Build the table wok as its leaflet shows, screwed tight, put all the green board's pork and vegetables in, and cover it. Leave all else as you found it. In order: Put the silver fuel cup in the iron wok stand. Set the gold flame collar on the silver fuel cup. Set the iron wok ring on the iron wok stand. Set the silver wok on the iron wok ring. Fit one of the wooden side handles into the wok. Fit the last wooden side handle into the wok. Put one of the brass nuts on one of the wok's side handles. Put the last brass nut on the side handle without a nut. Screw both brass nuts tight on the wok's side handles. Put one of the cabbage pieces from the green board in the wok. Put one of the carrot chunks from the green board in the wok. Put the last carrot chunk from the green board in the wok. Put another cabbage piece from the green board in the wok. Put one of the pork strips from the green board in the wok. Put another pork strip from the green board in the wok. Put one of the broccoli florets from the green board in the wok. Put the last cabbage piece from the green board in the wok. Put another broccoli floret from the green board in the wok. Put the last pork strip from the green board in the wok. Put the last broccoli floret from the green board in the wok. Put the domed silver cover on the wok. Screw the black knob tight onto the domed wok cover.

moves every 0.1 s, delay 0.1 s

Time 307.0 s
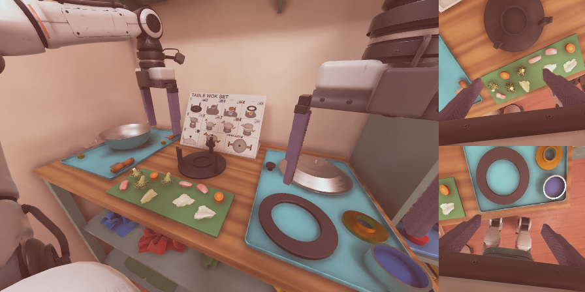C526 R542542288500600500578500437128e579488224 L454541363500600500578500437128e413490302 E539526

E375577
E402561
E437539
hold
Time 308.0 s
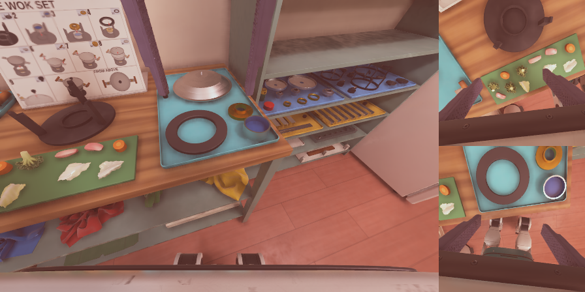C550 R494532305500600500600500500128e562479278 L378531308500600500600500501128e384481235 E500550

R500498500 L500498500
R500493500e500493500 L500493500e500493500
R500487500e500486500 L500487500e500486500
R500482500e500481500 L500482500e500481500
R500478500e500480500 L500478500e500479500
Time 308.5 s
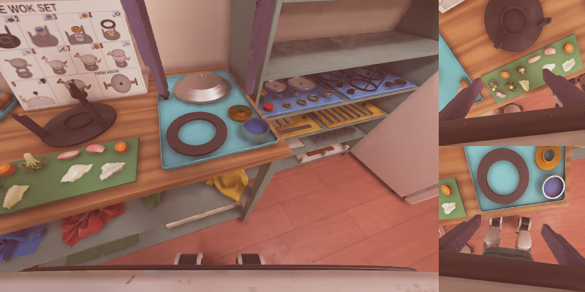C550 R494532305500600500600500500128e562479278 L378531308500600500600500501128e385481235 E500550

R500473500e499478499 L500473500e502477501
R500475500e499478499 L500475500e501478501
R500479500e500479500 L500479500e500479500
R500481500e500479500 L500481500e499480500
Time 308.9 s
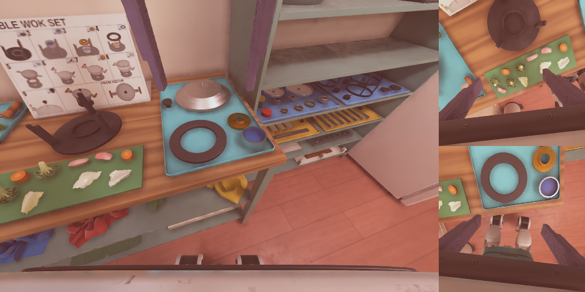C550 R494530305500600500600500500128e562479278 L378529308500600500600500501128e385480235 E500550

R500480500e500479500 L500480500e500480500
R500479500e500480500 L500479500e500479500
R500478500e500479500 L500479500e500479500
R500479500e500479500 L500479500e500479500
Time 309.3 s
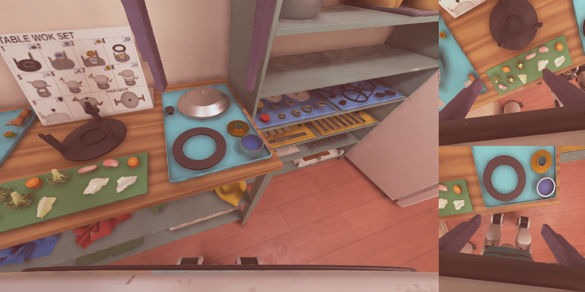C550 R494531305500600500600500500128e562477278 L378530308500600500600500501128e385479235 E500550

R500480500e500479500 L500479500e500479500
R500481500e500480500 L500480500e500479500
R500480500e500480500 L500480500e500480500
R500480500e500480500 L500480500e500480500
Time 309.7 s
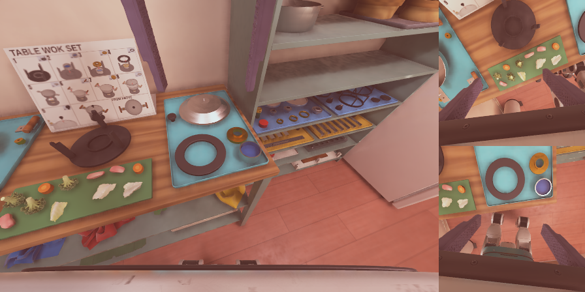C550 R494531305500600500600500500128e562479278 L378530308500600500600500501128e385480235 E500550

R500480500e500480500 L500480500e500480500
R500481500e500480500 L500481500e499480499
R500483500e501480501 L500483500e499481499
R500487500e502482501 L500487500e498482498
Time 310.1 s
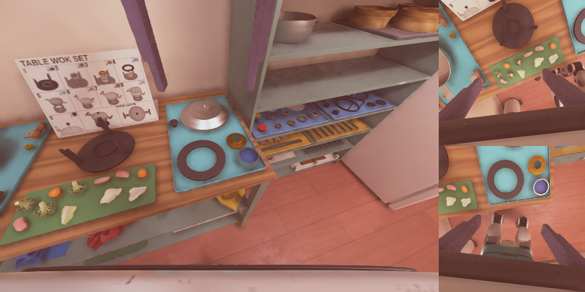C550 R494531305500600500600500500128e562477278 L378530308500600500600500501128e385479235 E500550

R500493500e501489501 L500493500e498490499
Le499497500
hold
R500499500
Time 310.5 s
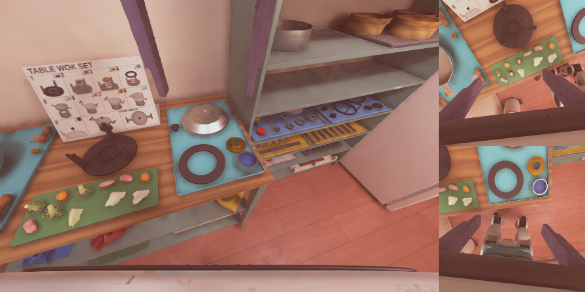C550 R494533305500600500600500500128e562479278 L378532308500600500600500501128e384481235 E500550

hold
hold
L497503502503502501460
L493508504507504503460
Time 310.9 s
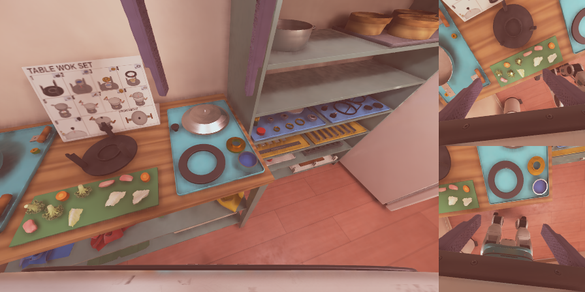C550 R494533305500600500600500500128e562479278 L378532308500600501600500500128e384481235 E500550

L488515509513508507460
L485521515519511511460
L487524522523514516460
L492523527525516519460
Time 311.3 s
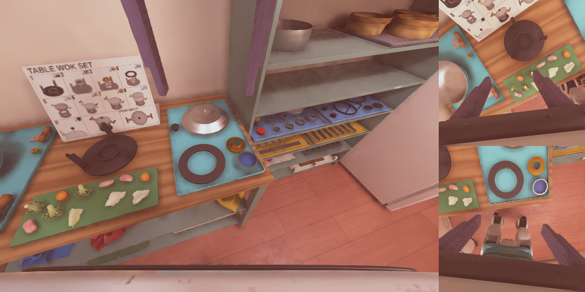C550 R494533305500600500600500500128e563479278 L372539313488596524598515489078e378487225 E500550

L501519528525518520463e484531470
L509516527525520519500e488529472
L519514525524522517500e491527474
L528513522522525515500e495522477
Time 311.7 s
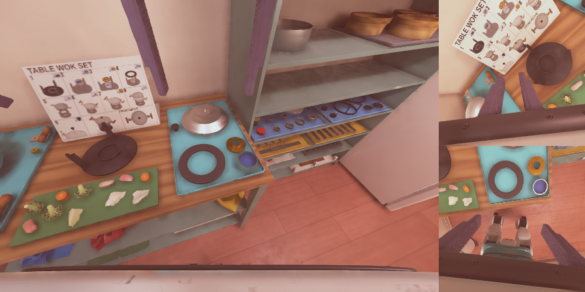C550 R494533305500600500600500500128e562479278 L374547325475574562583549474030e371501212 E500550

L535511520520526513500e497517481
L539509518519527511500
L542506516519527510500
L542504514519527510500
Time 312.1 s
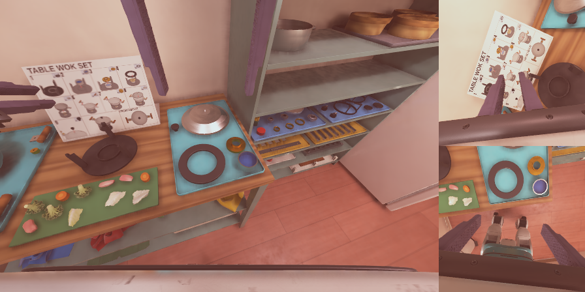C550 R494532305500600500600500500128e562479278 L389552333494548587559572465030e369509204 E500550

L542503514518527511500
L541504513518528512500
L539506512518528513500
L539509510517528514500
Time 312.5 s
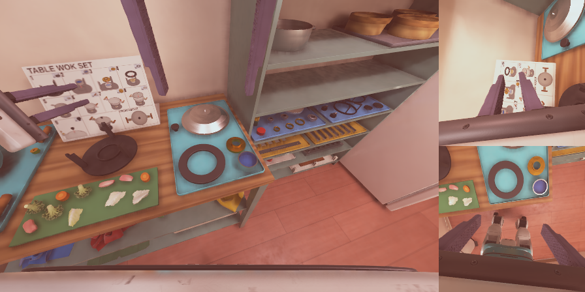C550 R494532305500600500600500500128e562479278 L408553339526524593531590468030e365521206 E500550

L540513507516530515500
L540517503515532517500
L538519499513533518500
L535520495510533518500
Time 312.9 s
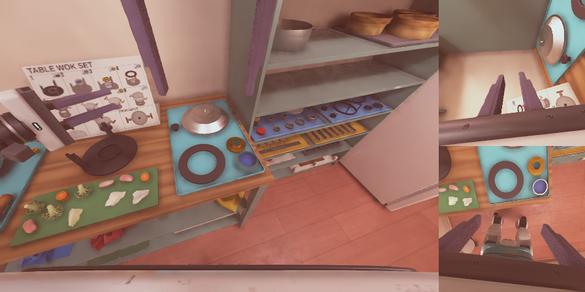C550 R494532305500600500600500500128e563479278 L425559342562514577496599485030e362534217 E500550

L531519490506533519500
L526517486502533521500
L519512484499531524500
L512507482497529526500
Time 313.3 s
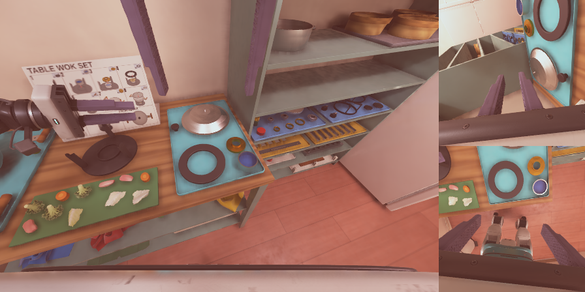C550 R494532305500600500600500500128e563479278 L438567337585532541464593503030e362537235 E500550

L505500479495526530500
L499494477494522533500
L492488472495518536500e513476532
L488485467496515538500
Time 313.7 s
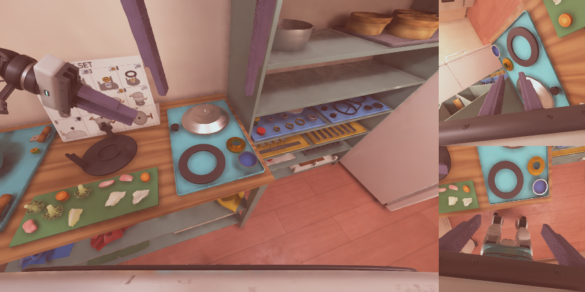C550 R494532305500600500600500500128e562479278 L439566328570571507429569516030e366535252 E500550

L485486465498512536500
L486490466499509532500
L488495473499506523500
L492499482499504514500
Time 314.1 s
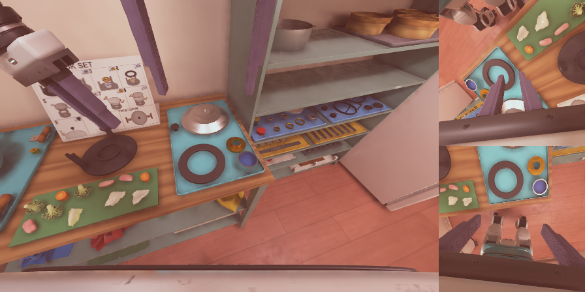C550 R494532305500600500600500500128e562479278 L433560314528596498408527527030e371524260 E500550

L497501491499503506500
L500501496
hold
hold
hold
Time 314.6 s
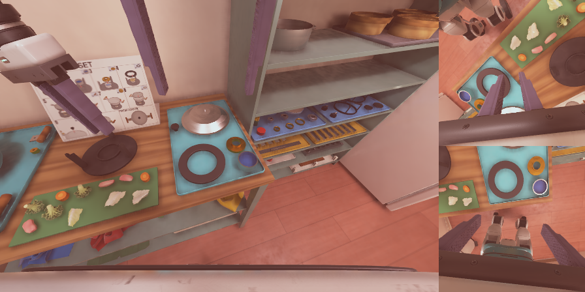C550 R494532305500600500600500500128e562479278 L432561311520598496407520530030e372522261 E500550

hold
B500500501
B500500506
B500500512
B500500519
B500500526
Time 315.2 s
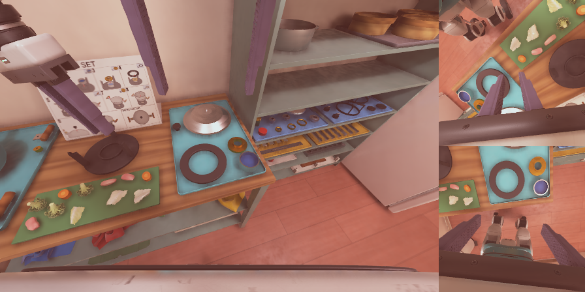C550 R494532305500600500600500500128e562479278 L432561311520598496407520530030e372522261 E500550

L499500500 B500500532
R499500500 B500500538
B500500544
B500500549
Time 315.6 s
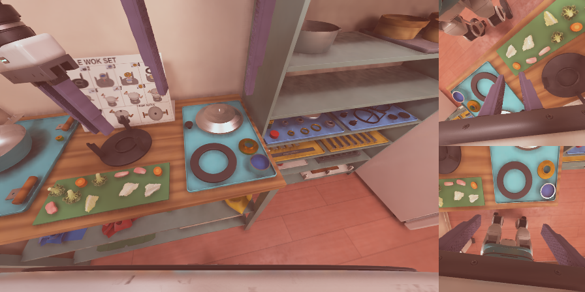C550 R493532305500600500600500500128e562479278 L431561311520598496407520530030e372522261 E500550

B500500554
L500500499500499500500 B500500559
B500500564
B500500568
